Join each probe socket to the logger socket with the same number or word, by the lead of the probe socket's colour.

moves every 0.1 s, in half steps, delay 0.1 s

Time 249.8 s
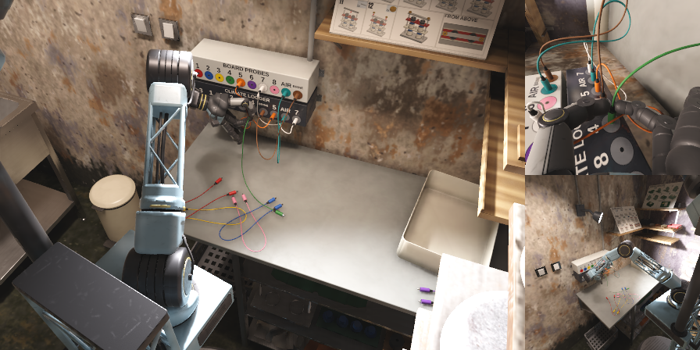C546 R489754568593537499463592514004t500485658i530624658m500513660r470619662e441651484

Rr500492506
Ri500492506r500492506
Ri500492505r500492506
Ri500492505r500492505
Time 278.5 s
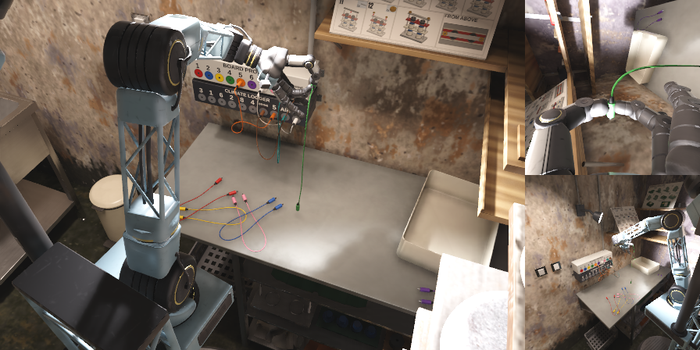C546 R538678503590540482463591516005t500483656i530595676m500512659r470595677e450599414

R549548511e532516533
R541556512
R506566515
R462576519
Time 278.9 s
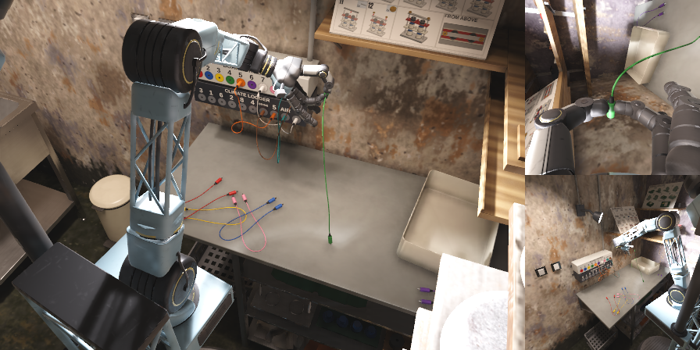C546 R548687505590540481463591516005t500483656i530595676m500512659r470595677e456602421

R426586525
R414592527
R407590532
R404586533
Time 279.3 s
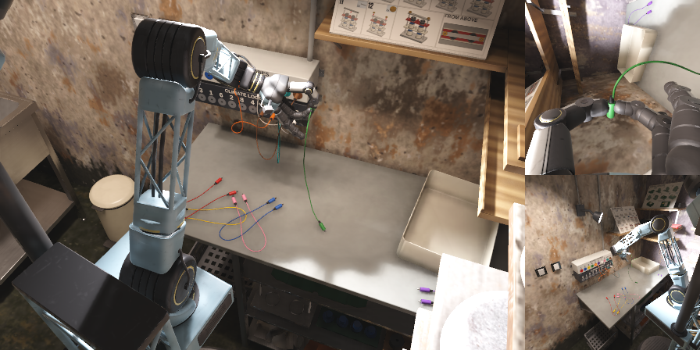C546 R536705510590540482463591516005t500483656i530595676m500512659r470595677e456607431

R397580534
R395574532
R393568533
R389564535
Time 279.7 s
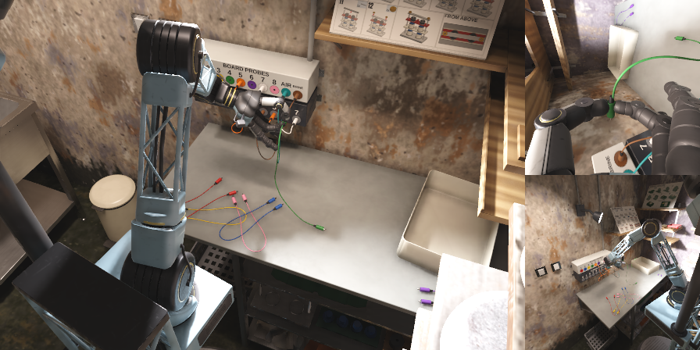C546 R515721516590540482463591516005t500483656i530595676m500512659r470595677e452614445

R385558534e472540560
R382552533
R383548537
R390544549
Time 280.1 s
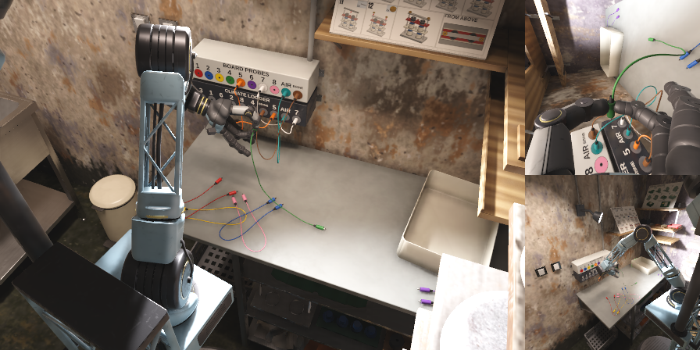C546 R491734524590540482463591516005t500483656i530595676m500512659r470595677e446622458

R421534578
R460524608
R498522621
R520524617e508578564
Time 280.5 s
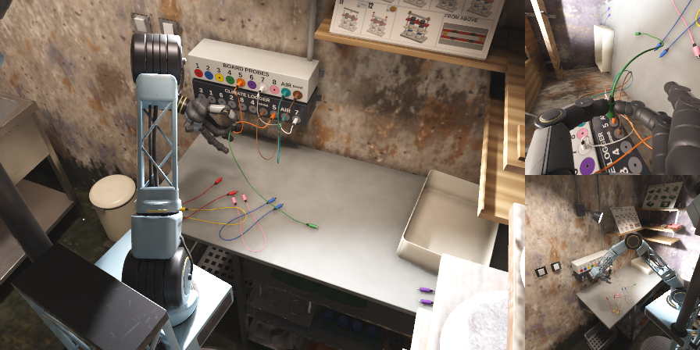C546 R474741539590540482463591516005t500483656i530595676m500512659r470595677e438635471

R531526595
R532530571
R524530544
R515528526
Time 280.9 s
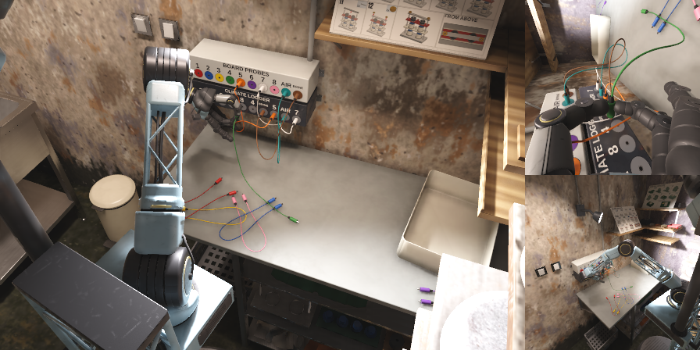C546 R478747559590540481463591516005t500483656i530595676m500512659r470595677e439650483

R511516513
hold
hold
hold
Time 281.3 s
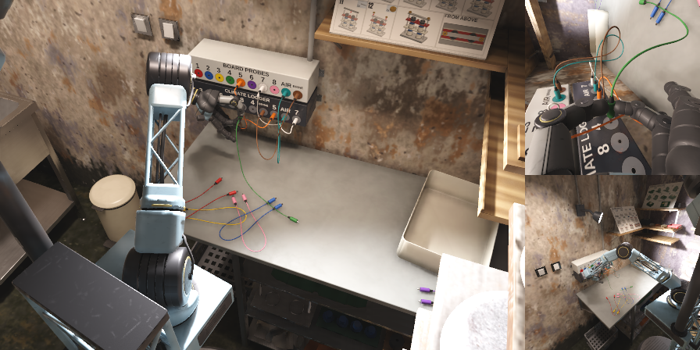C546 R480751563590540482463591516005t500483656i530595676m500512659r470595677e439654486

hold
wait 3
R500498500
hold
hold
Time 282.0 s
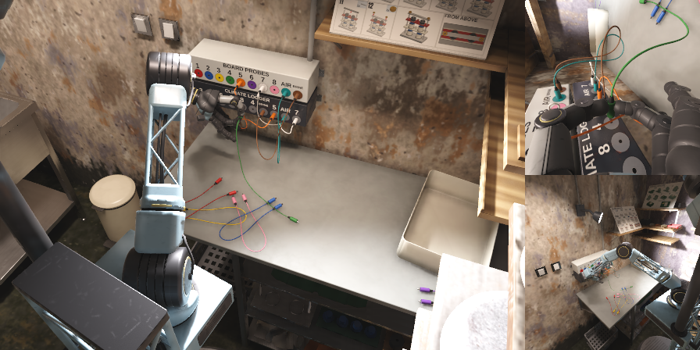C546 R480751563590540482463591516005t500483656i530595676m500512659r470595677e439654486

hold
R510504505498500501500
R521508509
R528512517498500501500
R530512521498500501500
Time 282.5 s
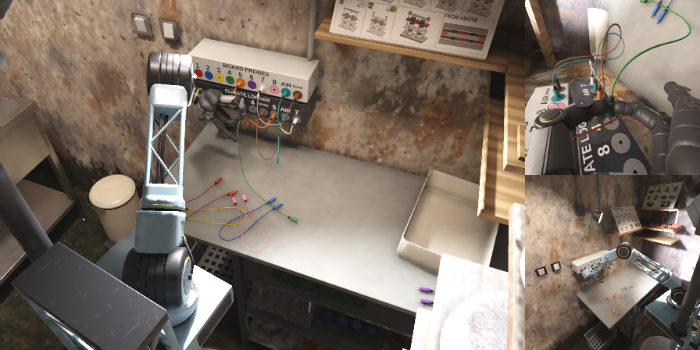C546 R482752564590540482462591515005t500483656i530595676m500512659r470595677e440655486

R522508519
R517504515
R511500511
R508500510
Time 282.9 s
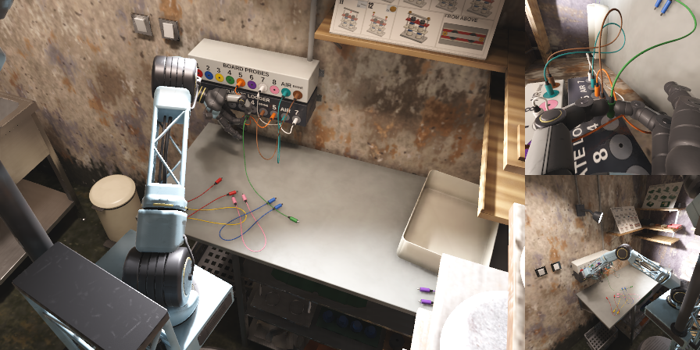C546 R486754568590540481462591515005t500483656i530595676m500512659r470595677e442659488

R507502508
R508504505
R508502505
R508500505
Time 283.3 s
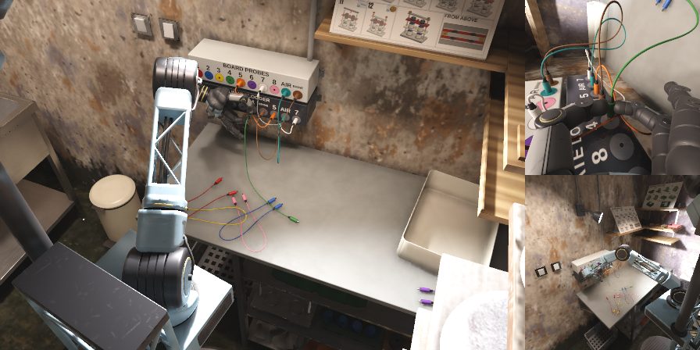C546 R488754570590540481462591515005t500483656i530595676m500512659r470595677e442660489

R507500506
R505500507
R501498508500498500500
R499496509502496499500
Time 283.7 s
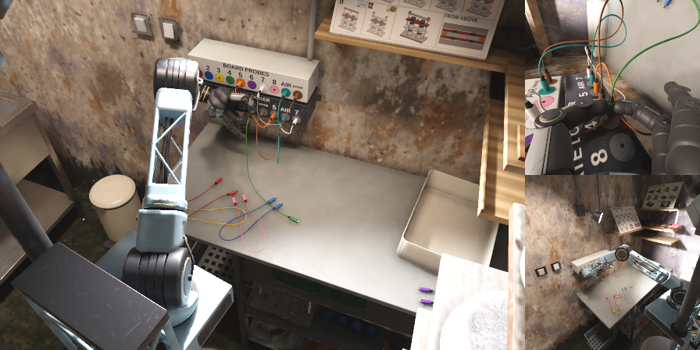C546 R489754571590540482462591514005t500483656i530595676m500512659r470595677e443661489

R496496512504496500500
R494496513504496500500
R496496512
hold
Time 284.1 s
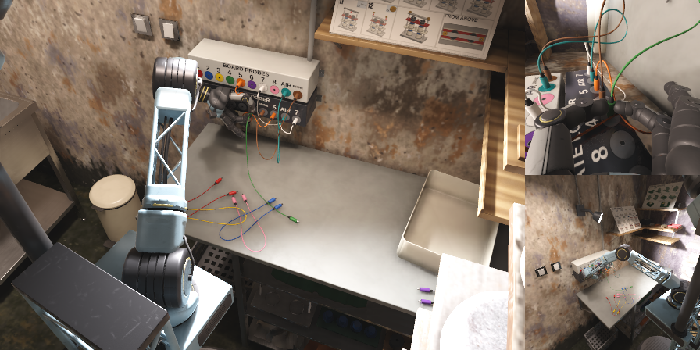C546 R489754572591540486462592514005t500483656i530595676m500511659r470595677e442659489

hold
R500498504501502502500
R502500499t500518490r500501499
Rt500513493i500508496m500480487r500508496
